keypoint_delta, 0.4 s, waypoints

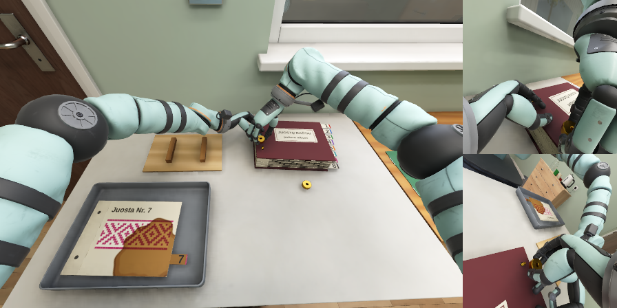R 90 367 368, 0 100 0, -89 0 -45, 17, tips 13 24 104, 18 54 105, 3 54 105. L 96 390 421, 81 50 -31, -36 1 -93, 6, tips 15 -26 104, 14 -51 105, 6 -37 61. Base. Head -2 31. Camera 453, 1 77 64, 100 -1 0

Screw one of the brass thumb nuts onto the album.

R507504489489500492516501506t501513496i499490497m500495498 L501505500500501504497501495t498499500i499499501m500500500 B500500500
